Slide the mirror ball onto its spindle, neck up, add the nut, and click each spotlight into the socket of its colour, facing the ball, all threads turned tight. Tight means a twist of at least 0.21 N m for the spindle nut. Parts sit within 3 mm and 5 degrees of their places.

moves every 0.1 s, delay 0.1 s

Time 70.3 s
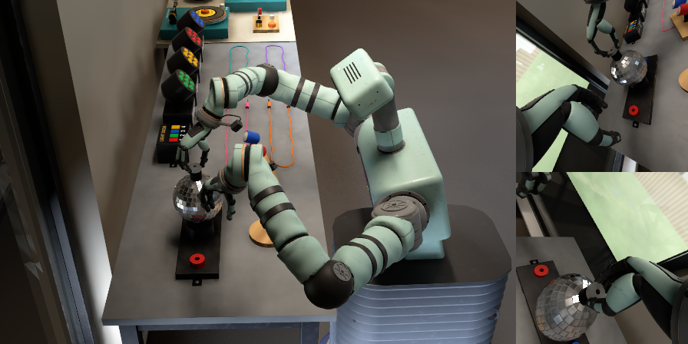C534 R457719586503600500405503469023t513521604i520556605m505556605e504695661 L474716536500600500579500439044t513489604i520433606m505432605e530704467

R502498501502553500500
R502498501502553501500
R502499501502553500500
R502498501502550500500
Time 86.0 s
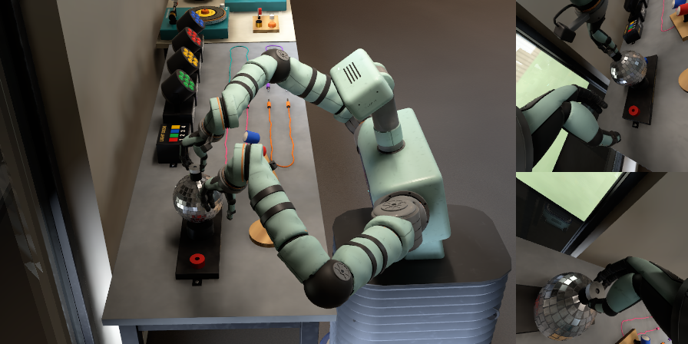C534 R457720587503600500422502563022t511521604i521556605m506555605e510676638 L475716537500600500579500438044t513489604i520433606m505432605e529704467

R501497499501511501500t508527490
hold
hold
R501497500500497500500t506521493i497488496m499489496
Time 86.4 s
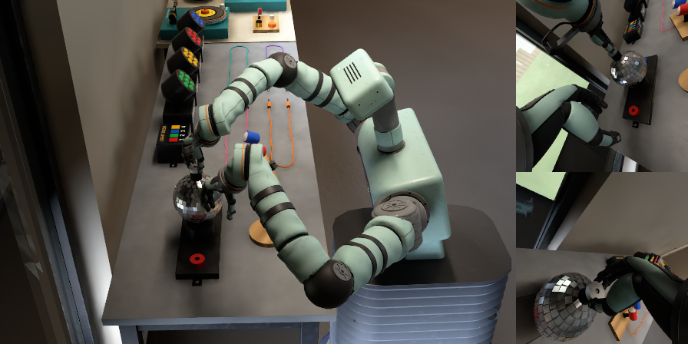C534 R457720587502600501443500582022t511521604i521556605m505555605e513674628 L475716537500600500579500438044t513489604i520433606m505432605e529704467

R501497499499494500500t502507499i499496499m500496499
R501498499499489500500t499500500i500501500m500501500e493507512
R501498500500481500500t499499500m501501500
R501498500499467499500t500498500i500501500m500501500
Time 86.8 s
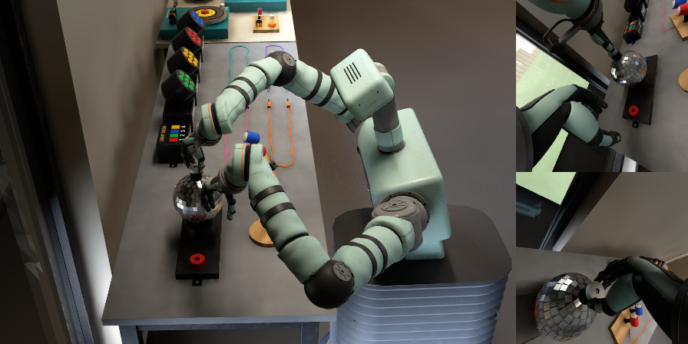C534 R457720587502600500435501576024t511520604i521557605m505556606e512674632 L475716537500600500579500438044t513489604i520433606m505432605e529704467

R501498500499454499500t500498500i500501500m500502500
R501498501498448500500t500495500i500504500m500505499
R501498501498447500500t501497500i499504500
R501499501499447500500m500504499e488545536
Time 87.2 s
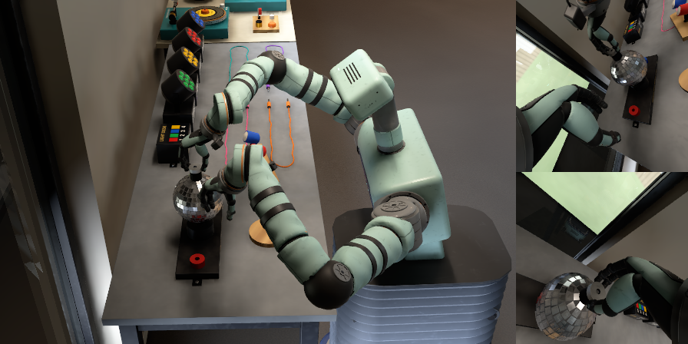C534 R457720586503600501403502523030t511518604i521560606m505560606e507683650 L475716536500600500579500439044t513489604i520433606m505432605e529704467

R501499501499447499500t502500500i499501500m500501500
R501499502499446499500
R501500502498447499500
R500500501498447499500
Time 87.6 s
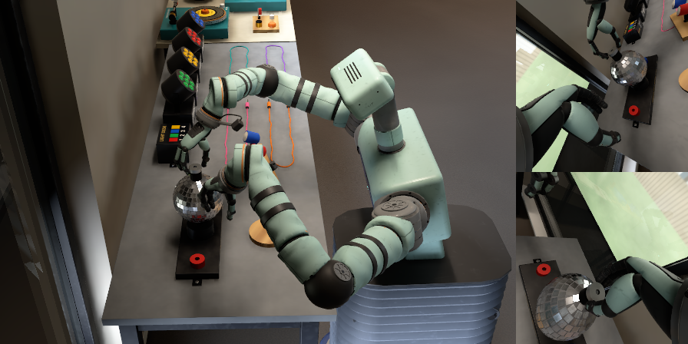C534 R457719586502600502416503445034t512516604i520563606m505563605e503700663 L475716536500600500579500439044t513489604i520433606m505432605e530704467

R501499500499447499500
R501499500499446500500
R501499500498446500500
R502499499499447500500
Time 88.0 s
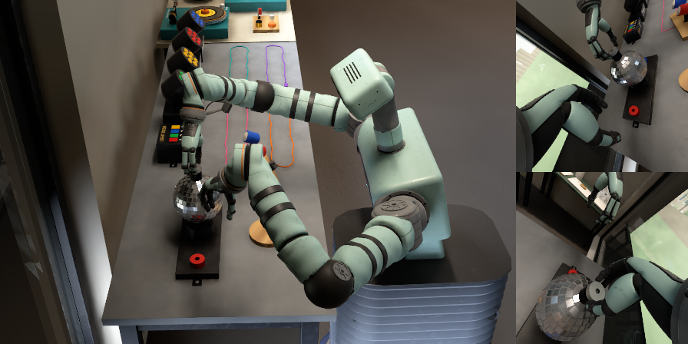C534 R457719587503600501482502402034t513516604i520563606m505563605e500709658 L475716537500600500579500439044t513489604i520433606m505432605e530704467

R502499499499451500500
R502499500499469501500
R502498501500489501500
hold
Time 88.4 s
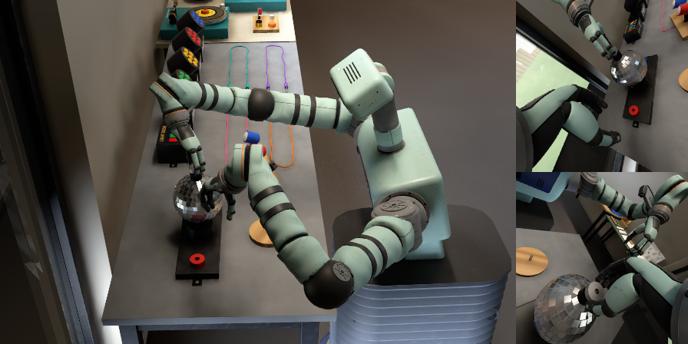C534 R456720586503600500547498412034t513516604i520563606m505563605e499705640 L474716536500600500579500439044t513489604i520433606m505432605e530703467

hold
hold
hold
R502499500501501500500t500505500i500494500m500495500
